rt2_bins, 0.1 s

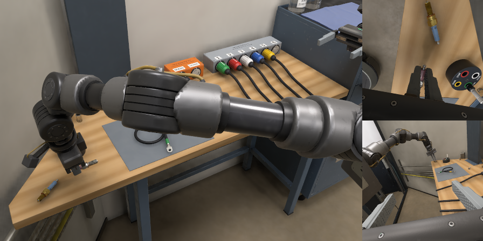R 484 -65 232, -24 96 -12, 97 24 -6, 110. L 403 778 58, 22 -8 -97, 95 23 20, 9. Camera -274 736 728, 73 -27 -63, -34 -94 2

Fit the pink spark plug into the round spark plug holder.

0 128 128 128 128 128 128 0 130 129 132 137 120 118 255
